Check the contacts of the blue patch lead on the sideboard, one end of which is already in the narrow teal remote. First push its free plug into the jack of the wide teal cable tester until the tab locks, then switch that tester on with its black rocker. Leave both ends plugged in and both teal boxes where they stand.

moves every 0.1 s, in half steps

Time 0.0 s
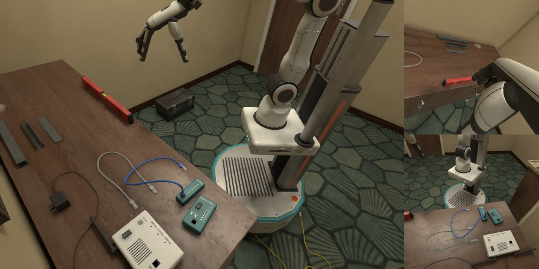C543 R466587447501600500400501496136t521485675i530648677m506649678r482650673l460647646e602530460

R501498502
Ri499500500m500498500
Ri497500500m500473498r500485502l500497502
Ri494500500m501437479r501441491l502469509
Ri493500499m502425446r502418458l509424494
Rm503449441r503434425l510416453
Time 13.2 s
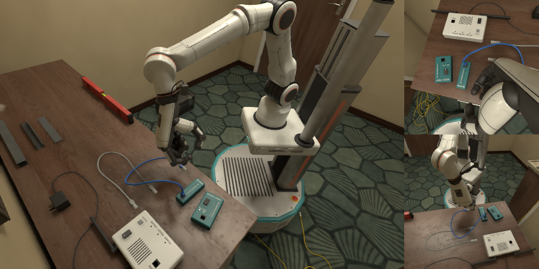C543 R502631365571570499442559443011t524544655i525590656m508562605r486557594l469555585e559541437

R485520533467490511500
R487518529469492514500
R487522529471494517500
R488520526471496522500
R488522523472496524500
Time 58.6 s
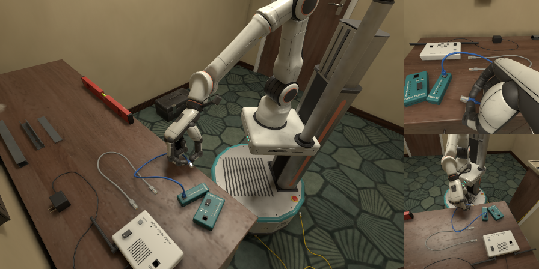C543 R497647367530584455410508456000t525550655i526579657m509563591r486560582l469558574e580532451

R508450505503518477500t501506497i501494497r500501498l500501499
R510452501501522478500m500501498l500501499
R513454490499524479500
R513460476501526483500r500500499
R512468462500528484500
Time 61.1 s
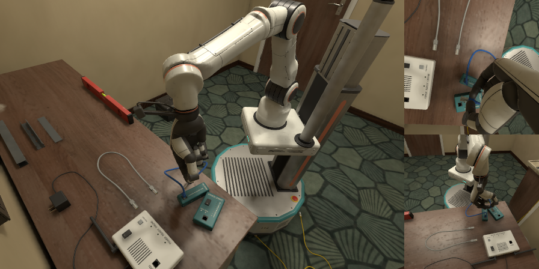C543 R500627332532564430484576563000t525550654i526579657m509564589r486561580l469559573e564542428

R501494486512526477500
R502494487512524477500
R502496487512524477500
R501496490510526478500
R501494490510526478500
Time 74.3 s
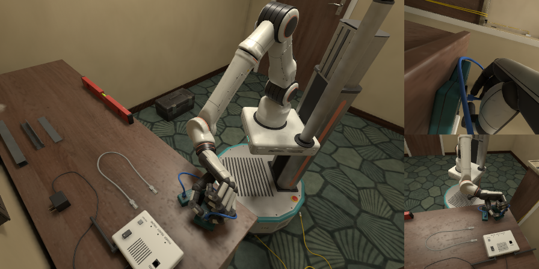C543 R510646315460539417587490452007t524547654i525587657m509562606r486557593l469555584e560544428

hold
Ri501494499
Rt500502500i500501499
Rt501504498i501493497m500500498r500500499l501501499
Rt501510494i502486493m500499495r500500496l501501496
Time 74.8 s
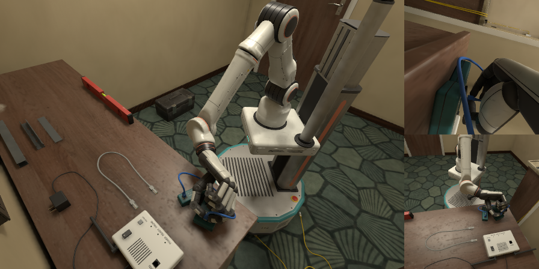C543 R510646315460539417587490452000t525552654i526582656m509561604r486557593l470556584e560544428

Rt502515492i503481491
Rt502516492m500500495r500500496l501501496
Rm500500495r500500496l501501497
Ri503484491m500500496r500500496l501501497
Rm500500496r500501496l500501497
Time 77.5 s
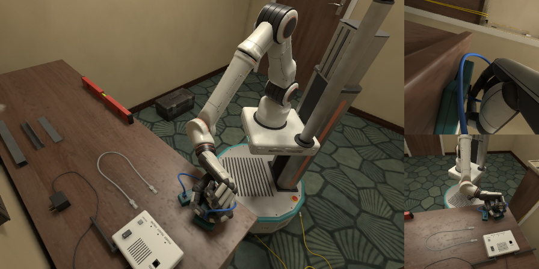C543 R510647315460539417587490452000t524552653i526580656m509563589r486560580l469559573e559544428

R496498498500490500500
R495498499500490500500
R496498500500492500500
R498500501
hold
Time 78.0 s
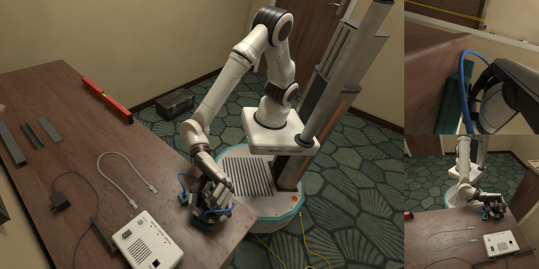C543 R509647315466539415591490459000t524552653i526580656m509563589r486560580l469559573e556547427

R501500502
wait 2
Rt502514494i503485492m500500501r499501500
Rt501506497i501494496m500499507r500498503l500500504
Rt501497500i500503499m500501510r500498508l502496507
Rt500494501i499507500m500500509r500498512l501498506
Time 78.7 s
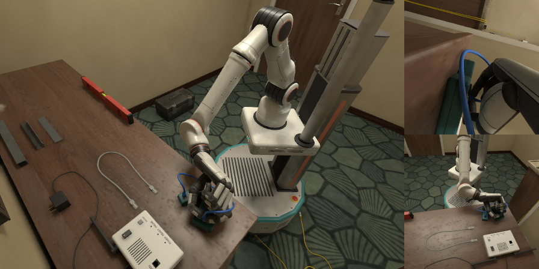C543 R509647315466539415591489459001t524550653i526583656m509563598r486558586l470556578e556547427

Rt500494502i499506501m500500504r500499511l500499503
Ri499505501m500500503r500500508l500500502
Rm500500503r500500505l500500502
Rt501500500l500500502
Ri500499500m499500503l500500502
Rt500501500m499500502l501500502
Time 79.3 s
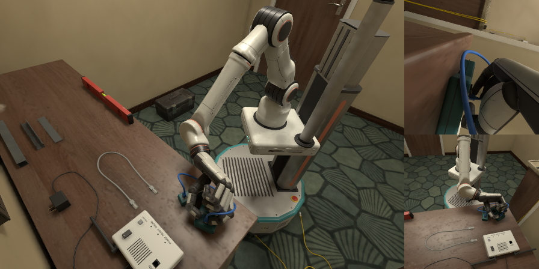C543 R509648315466539415591489459009t525546655i525590657m509563604r486557597l469556583e556547427

Ri501498499m500499502r499500499
Rl501499502
Ri500497499r500501498l500499501
hold
R502494508i500497499r500501498
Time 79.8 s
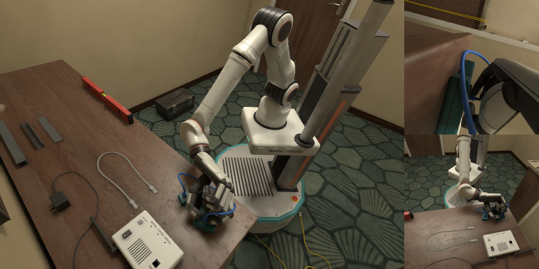C543 R509648315466539415591489459007t524546655i525588657m509562605r486558595l470555584e556547427

R503486517r500500499
R504482530500502500500r500500499
R505484544500504500500
R503488552500506500500
R499490552500506500500i500500501
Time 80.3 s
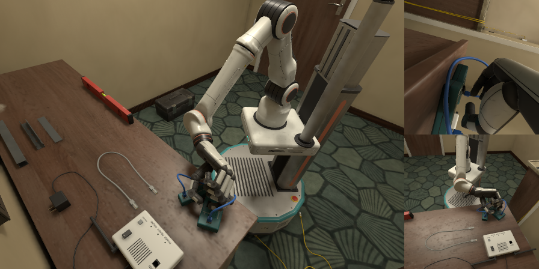C543 R509644325463539416589489456006t524546655i525586656m509562605r486558594l469555584e559542432

R493488551i500501501
R488484549500502500500
R486476546
R487470540
R487462533
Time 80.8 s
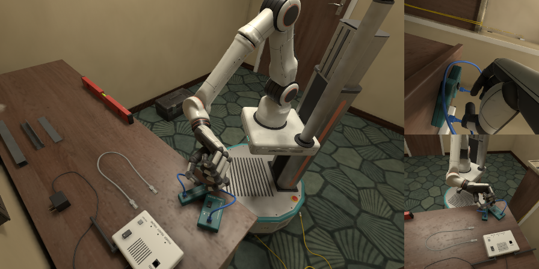C543 R506638337462539416588489454007t524546655i525587657m509562605r486558594l469555584e563539440

R490454527
R493448520
R497446514
R498450508
R499458505
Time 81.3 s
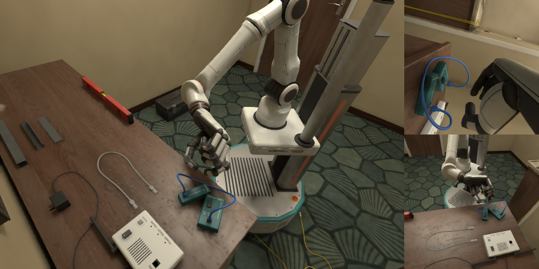C543 R505625341462539416588489454007t524546655i525587657m509562605r486558594l469555584e570535446

R500468504
R500476504
R501486502
R501492502
hold
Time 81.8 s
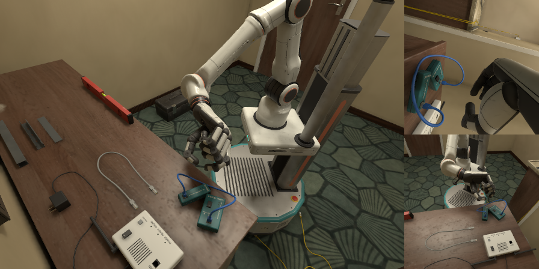C543 R505621342462539416588489454007t524546655i525587657m509562605r486558594l469555584e573534447

hold
hold
Rt510504502i499505502m500500503
Rt541523500i497532513m498506530r500497513l501499504
Rt561547487i503583504m495555569r497517555l499502527
Rt553566468i510592486m496630550r491583574l486542560
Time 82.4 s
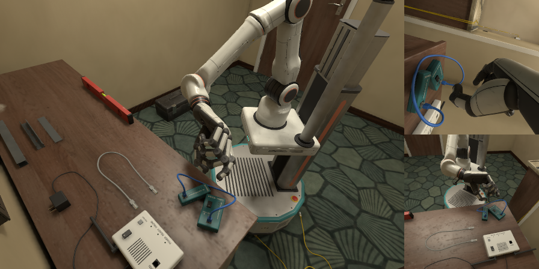C543 R505621342462539416588489454022t581581650i525653668m506595668r484564638l469555606e573534447

Rt519571454i512569470m499637504r490642527l474603541
Rt488556460i509525483r494615488l475605505
Rt492525477i505510491m502521486l484563478
Rt494505497i500495505r500509493l496515490
Rt500484512i490460529m499457522r501482513l499499501
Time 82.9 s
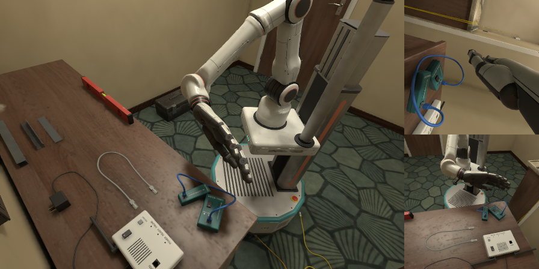C543 R505621342462539416588489454036t586645604i537697644m506707655r476697646l441667628e573534447

Rt488465520i487415539m499394514r504422524l505465519
Rt473448516i491390522m502369460r508373485l519409506
Rt456441499i499416502m504411435r508395436l524401464
Rt463458491i502460494m503470449r503450434l516436439
Rt478478491i500492498l510483460
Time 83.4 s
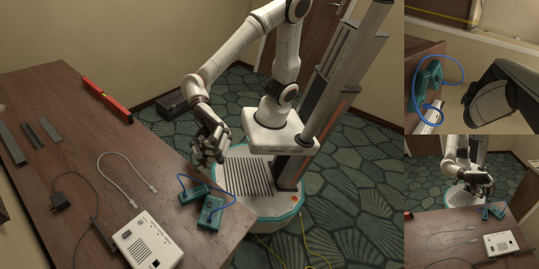C543 R505621342461539416588489454000t545575621i525564676m509562615r485558607l465556602e573534447

Rt489492494i499502501m500499491r501498491l504499487
Rt489491497i499504500r500500493l501501494
R503504498502498496500t489492496i499505500m500500496
R506512494507496491500t489491498i499506500r500501497
R509522488511494487500t490492496i498509500l500500499
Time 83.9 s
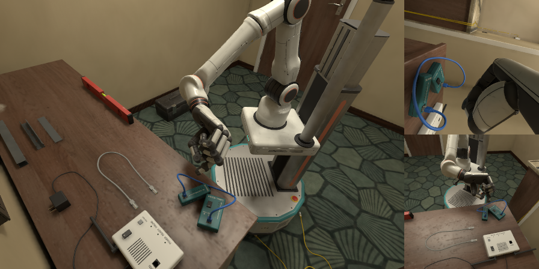C543 R506623340465543417589487456000t535565618i525563673m509562605r486557594l468555585e572534446

R513528483514492480500t495495497i498508502
R513532478516492476500t496497498
R513530478519492477500t497498498i499505502
R513530478520492479500t498500498i499500500
R511528479520492479500i500500499
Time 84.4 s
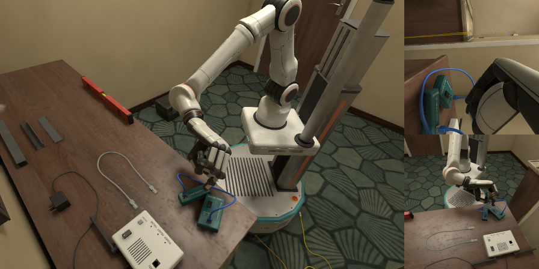C543 R510633334483563424588475459000t530561615i524570675m509562605r486557594l468555585e563539439

R511526479517494483500
R509522480515496486500t500501500
R510520482508498490500
R510522485
R507514491
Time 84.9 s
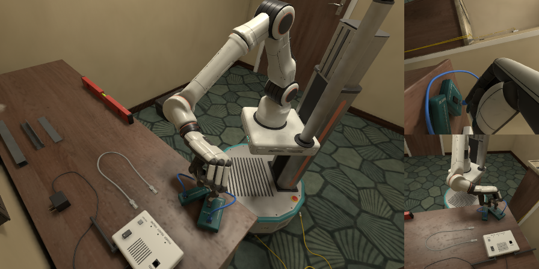C543 R513641329492571430587470459000t530562615i525570674m509562605r486557594l468555585e558543433

Rt500500499
hold
hold
R502508499
R502520496
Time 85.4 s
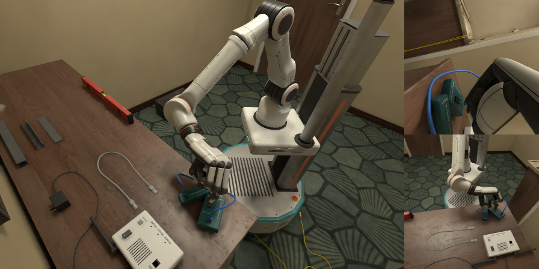C543 R513642329491571430587471459000t530562614i525570674m509562605r486557594l468555585e557543432

R502522499
R501518502
R501512502
R502508499
R502506499i499499500
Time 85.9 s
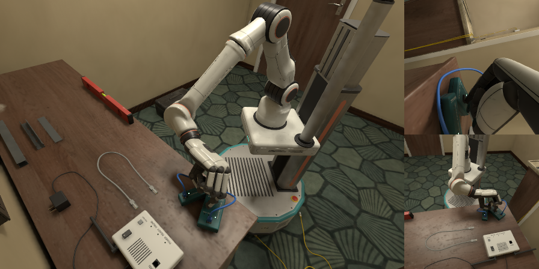C543 R513646328491571430587471459000t530562614i525570674m509562605r486557594l468555585e555545431

R501504502
R501504502
Ri500499500
Ri500497499
Ri500494498
R501502502i501492497
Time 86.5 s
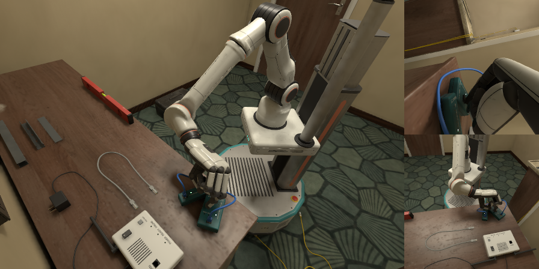C543 R513646328491571430587470459000t530562614i525568674m509562605r486557594l468555585e555545431

R499486505i501490496
R498468513i501489495
R494444525i500496499
R490428538497500499500i498505503
R489426548i498506503
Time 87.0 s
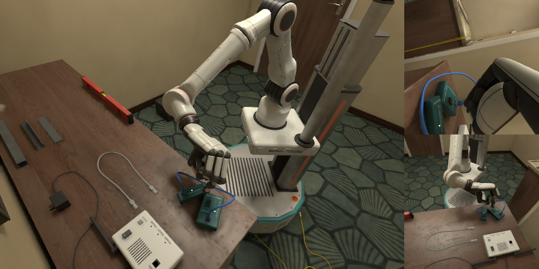C543 R511633334491570429586470460000t530562614i526562673m509562605r486557594l468555585e559541436

R491430552502498499500i499504502
R492432554503500501500i499506503
R493434555503500501500i498511505
R495442550i499503502
R494452541i500498500
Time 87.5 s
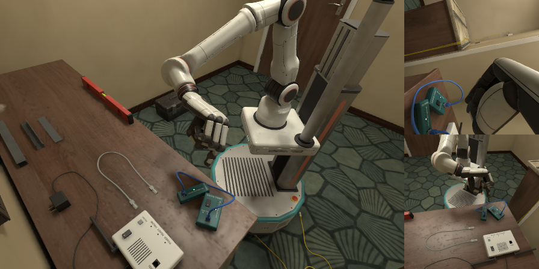C543 R509617348491571430587471459000t530562614i524571677m509562605r486557594l468555585e568536445

R496464533
R498472524
R500486512i500499500
R500494504
hold
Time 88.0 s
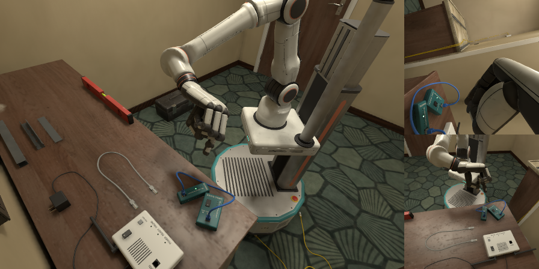C543 R508612352491571430587471460000t530562614i524568677m509562605r486557594l468555585e570535447

hold
hold
hold
hold
hold
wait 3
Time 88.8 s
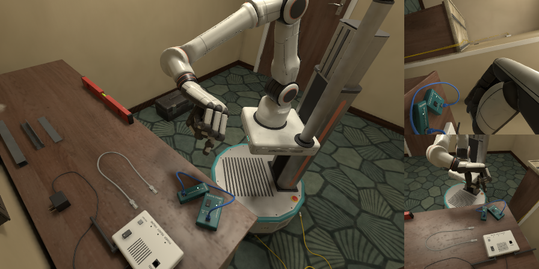C543 R508612352491571430587471460000t530562614i524568677m509562605r486557594l468555585e570535447

hold
hold
hold
hold
hold
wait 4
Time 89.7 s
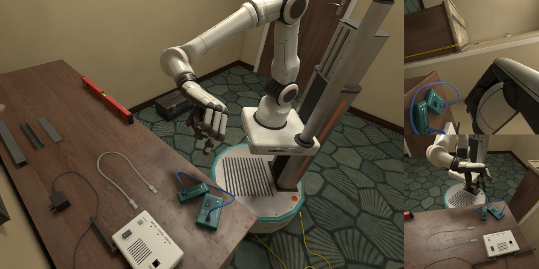C543 R508612352491571430587471460000t530562614i524568677m509562605r486557594l468555585e570535447

hold
hold
hold
hold
hold
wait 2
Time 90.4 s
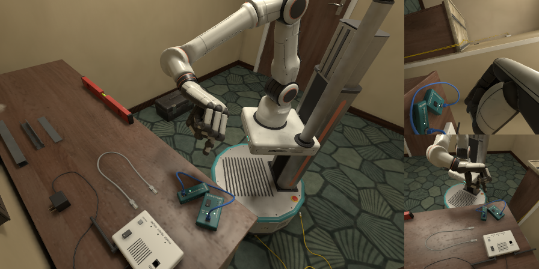C543 R508612352491571430587471460000t530562614i524568677m509562605r486557594l468555585e570535447

hold
hold
hold
hold
hold
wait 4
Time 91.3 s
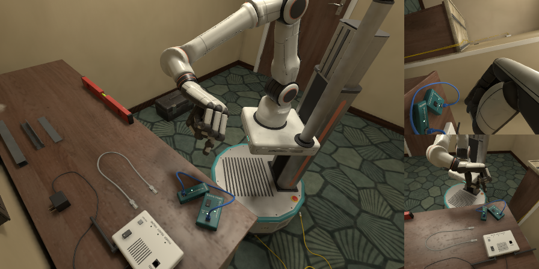C543 R508612352491571430587471460000t530562614i524568677m509562605r486557594l468555585e570535447

hold
hold
hold
hold
hold
